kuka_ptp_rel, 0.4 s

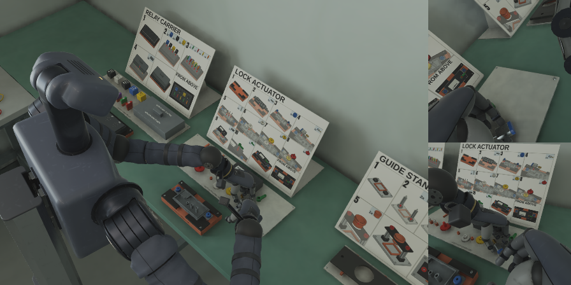R joints 18 55 -46 118 58 -38 39, 421 -112 122, -18 56 -81, 95 31 0, 14, tips 15 26 124, 15 67 125, 6 43 74, -10 40 66, -21 39 60. L joints 26 10 -48 85 22 -58 23, 523 -37 23, -8 -16 -98, -89 45 0, 8, tips 15 -30 125, 15 -63 126, 6 -44 74, -10 -40 66, -22 -39 60. Torso joints 846. Camera -113 -804 1388, 38 56 -73, 82 -57 -1

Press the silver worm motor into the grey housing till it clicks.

R: PTP_REL {A1 0.01, A2 0.01, A3 0.00, A4 -0.02, A5 0.05, A6 0.02, A7 -0.04}
R: GRIP(14.2)
L: GRIP(0.0)
L: SET_thumb({thumb_x 1.0, thumb_y -10.3, thumb_z -3.5})
L: SET_index({index_x 2.3, index_y 9.9, index_z -4.3})
L: SET_middle({middle_x 0.1, middle_y 0.3, middle_z -2.2})
L: SET_ring({ring_x 0.4, ring_y 0.0, ring_z -2.5})
L: SET_little({little_x 0.8, little_y 0.1, little_z -2.0})
